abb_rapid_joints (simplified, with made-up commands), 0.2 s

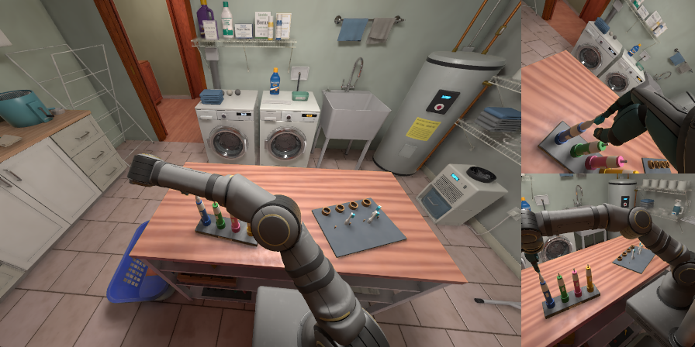R joints -38 48 51 55 -73 87 87, 401 448 272, 2 1 -100, 99 -15 2, 13, tips 12 21 104, 12 58 106, 6 36 62. Torso joints 586. Base. Camera 20 165 723, 73 6 -68, 9 -100 0
MoveAbsJ [-38.2,48.0,51.4,54.5,-73.3,87.5,87.0], v10, fine, tool0;
g_MoveTo 13.3;
Set_thumb [12.4,21.5,104.2];
Set_index [12.2,58.2,105.7];
Set_middle [5.6,36.5,62.3];
Set_torso [585.9];
Set_base [0.0,0.0,0.0];

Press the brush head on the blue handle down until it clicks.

MoveAbsJ [-38.1,48.9,51.3,54.5,-72.9,87.3,86.9], v30, fine, tool0;
g_MoveTo 17.8;
Set_thumb [12.6,21.3,104.2];
Set_index [11.4,67.0,106.5];
Set_middle [5.5,36.3,61.5];
